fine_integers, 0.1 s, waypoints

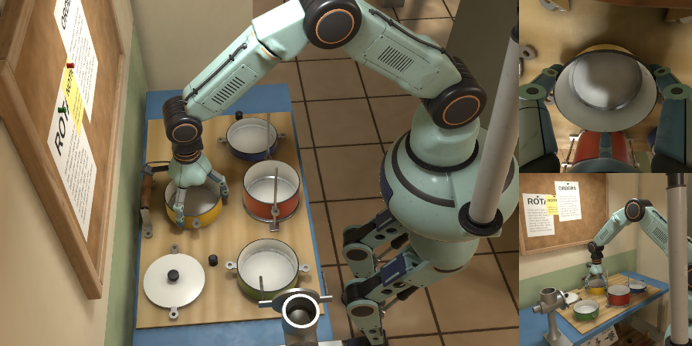R 528 144 45, -1 0 -100, -31 -95 0, 125, tips 0 -71 148, 62 35 148, -60 35 148. Base. Camera 334 947 1095, 3 -64 -76, -100 -5 0
52780,14427,4487,31012,-4854,-79,12531,0,-7100,14773,6164,3538,14775,-6047,3505,14792,0,0,0

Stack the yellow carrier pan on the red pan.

52775,14427,4480,31022,-4852,-80,10970,0,-5388,14919,3847,2242,14941,-3733,2218,14968,-48,-15,0
